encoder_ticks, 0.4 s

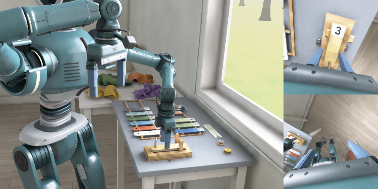R joints 130 45 -100 109 -58 98 -116, 377 -179 412, 0 0 -100, 0 -100 0, 110. L joints 58 58 -84 119 -115 80 107, 358 228 57, 0 0 -100, 70 -71 0, 52. Torso joints 466. Base. Camera 869 -810 668, -49 81 -33, 85 53 3
3525,2565,905,3292,1390,3166,724,110,2710,2705,1090,3400,736,2955,3266,52,466,0,0,2048

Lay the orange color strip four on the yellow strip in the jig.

3525,2566,905,3292,1389,3166,723,110,2682,2892,1105,3462,765,2892,3155,52,466,0,0,2048
